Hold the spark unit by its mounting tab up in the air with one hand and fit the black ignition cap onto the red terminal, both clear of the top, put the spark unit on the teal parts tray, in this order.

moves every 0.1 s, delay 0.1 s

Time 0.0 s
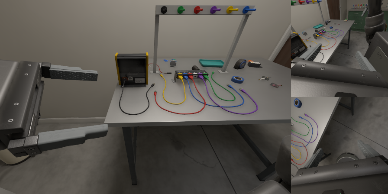C536 R624541279517590539570517430110e559471287 L478534290586529543535527411110e359530257 E480536

hold
R500499500 L500499500
R500496500e500496500 L500496500e500496500
R500492500e500492500 L500492500e500492500
R500488500e500487500 L500488500e500488500
R500485499e500484500 L500485500e500485500
R500481500e500480500 L500481500e500480500
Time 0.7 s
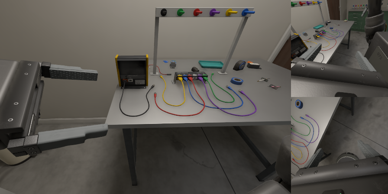C536 R624541279517590539570517430110e559472287 L478534290586529543535527410110e359531257 E480536

R500477500e500477500 L500477500e500477500
R500473500e499476499 L500473499e500475499
R500471500e498476498 L500471500e501474499
R500473500e498476498 L500473500e501475499
R500474500e499476498 L500474500e500475500
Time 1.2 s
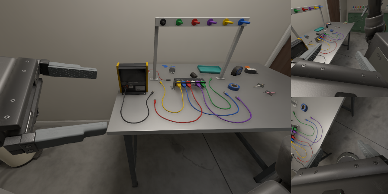C536 R624539279517590539570517430110e559472287 L478533290586529543535527410110e359531257 E480536

R500477500e500477500 L500477500e500477500
R500477500e500477500 L500477500e500477500
R500478500e501477501 L500478500e500478500
R500477500e501477500 L500477500e500477500
R500478500e501477501 L500478500e500478500
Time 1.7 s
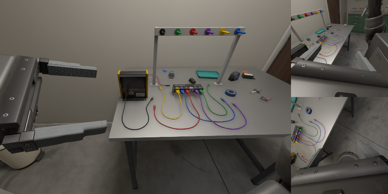C536 R624539279517590539570517430110e558470286 L478533290586529543535527410110e359529257 E480536

R500477500e500477500 L500477500e500477500
R500477500e500477500 L500477500e500477500
R500478500e500477500 L500478500e500477500
R500476500e500476499 L500477500e500477500
R500476500e500476500 L500477499e500477500
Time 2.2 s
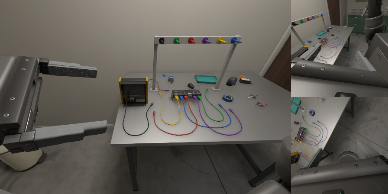C536 R624539279517590539570517430110e558471286 L478533290586529543535527411110e359529257 E480536

R500475500e500476499 L500475500e500476500
R500477499e501477500 L500476500e500477500
R500477500e501477500 L500476500e500477500
R500478500e501477501 L500478499e500478500
R500477500e500477500 L500477500e500477500
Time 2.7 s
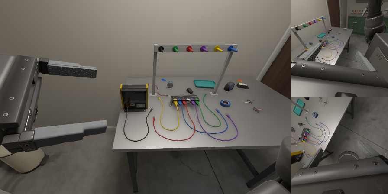C536 R624539279517590539570517430110e558472286 L478533290586529543535527410110e359530257 E480536

R500477500e500477500 L500477500e500477500
R500477500e500477499 L500477500e500477500
R500478500e500477500 L500478500e500477500
R500477500e500477500 L500477500e500477500
R500477500e500477500 L500477500e500477500
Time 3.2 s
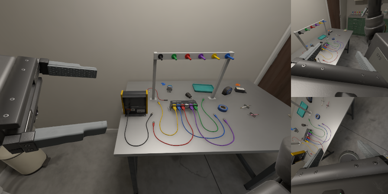C536 R624539279517590539570517430110e558472286 L478533290586529543535527410110e359530257 E480536

R500477500e500477500 L500477500e500477500
R500476500e500476499 L500476500e500476500
R500476500e500476500 L500476500e500476500
R500476499e501476500 L500476500e500476500
R500476499e501476500 L500476500e500476500
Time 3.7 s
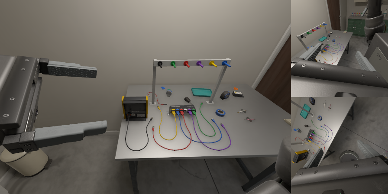C536 R624539280517590539570517430110e558472286 L478533290586529543535527410110e359530257 E480536

R500476500e500477500 L500476500e500476500
R500477500e500477500 L500477500e500477500
R500478500e501477501 L500478500e500478500
R500481500e502478502 L500481499e500480501
R500484500e503479503 L500484500e499482501
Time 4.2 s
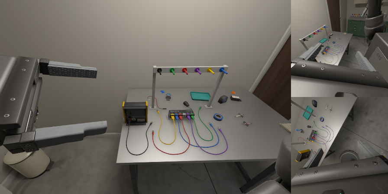C536 R624540279517590539570517430110e559472286 L478533290586529543535527410110e359530257 E480536

R500488500e502484502 L500488500e500486501
R500492500e501490501 L500492500e500491500
hold
hold
hold
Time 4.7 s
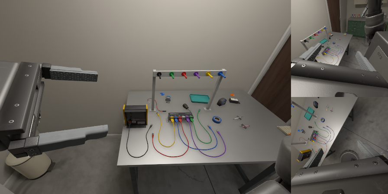C536 R624541279517590539570517430110e559471287 L478535290586529543535527411110e359530257 E480536

hold
E498501
E481507
E453518
E424528
E409534
E416531
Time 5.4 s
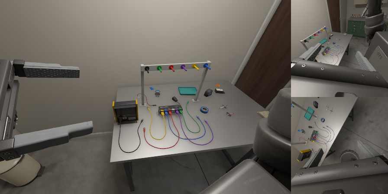C540 R615540297511590541579517441110e550470296 L469533287579529555548527417110e356529237 E471539

E443521
hold
hold
hold
hold
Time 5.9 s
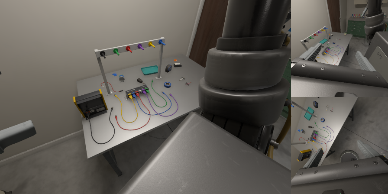C546 R589537329498590543593517467110e528467309 L453531277559529575570527434110e359527196 E454546

hold
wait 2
B500500496
B500500489
B500500481
B500500473
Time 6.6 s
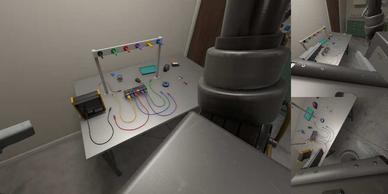C546 R589537330498590543593517467110e527467309 L453531277559529575570527434110e360527195 E454546

R502500500 L501500501 B500500465
L501500501 B500500458
B500500451
B500500444
B500500438
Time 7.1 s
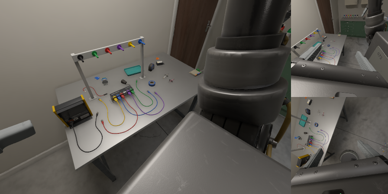C546 R589537329498590543593517467110e526467309 L453531277559529575570527434110e360527193 E454546

R501500500 B500500432
B500500429
B500500424
R501500499 L501499500 B500500419
B500500415
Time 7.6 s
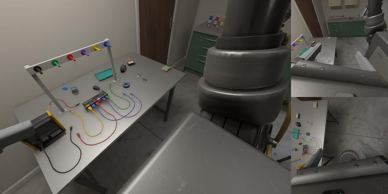C546 R589537329498590543593517467110e525467309 L453531277559529575570527434110e360527191 E454546

L501500500 B500500414
B500500413
B500500411
B500500412
B500500413
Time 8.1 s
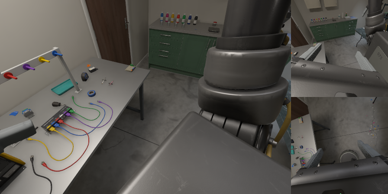C546 R589537329498590543593517467110e525467309 L453531277559529575570527434110e360527191 E454546

B500500413
B500500414
B500500419
B500500422
B500500427
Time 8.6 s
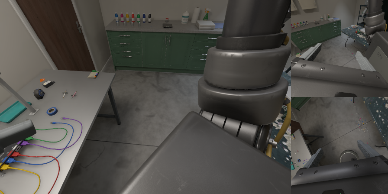C546 R589537329498590543593517467110e526467309 L453531277559529575570527434110e360527192 E454546

B500500430
B500500436
B500500442
B500500449
R499500500 B500500456
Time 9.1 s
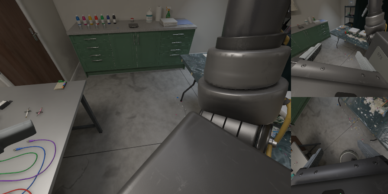C546 R589537329498590543593517467110e526467309 L453531277559529575570527434110e360527193 E454546

B500500463
B500500471
B500500478
R499500500 L499500499 B500500486
hold
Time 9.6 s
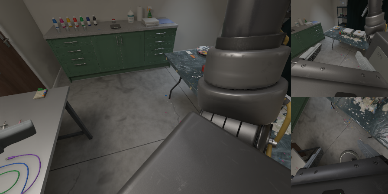C546 R589537329498590543593517467110e528467309 L453531277559529575570527434110e360527196 E454546

B503500499
R499499500 B509500500
B517500500
B525500500
B531500499
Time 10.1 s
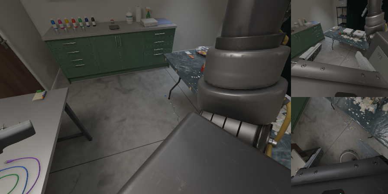C546 R589537330498590543593518467110e528467309 L453531277559529575570528435110e360527196 E454546

B537500498
B544500498
B550500498
B555500497
B560500497
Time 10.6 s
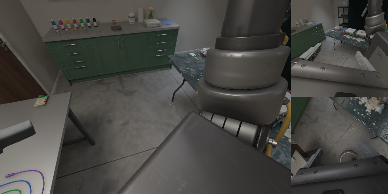C546 R589537330498590543593517467110e529467308 L453531277559529575570528434110e361527194 E454546

L498500502 B564500497
B568500497
B571500496
B574500496
B576499496
